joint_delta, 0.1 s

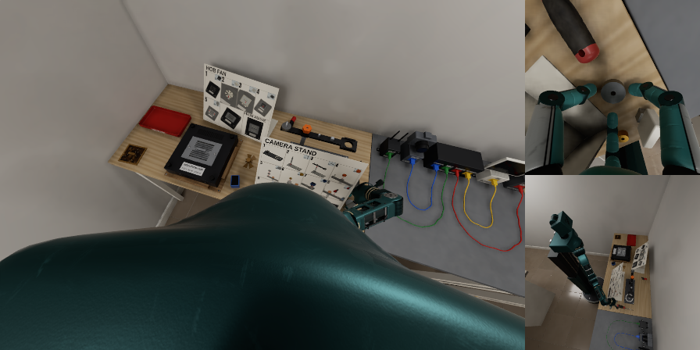R joints 60 30 54 40 -76 97, 378 -375 879, 0 0 -100, -96 -27 0, 56, tips 0 -36 152, 31 18 153, -31 18 153. Torso joints 819. Base. Camera 89 10 1691, 40 7 -91, 17 -99 0

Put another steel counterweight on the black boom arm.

R501511463505517478499t500500500i500499500m500500500 B500500500
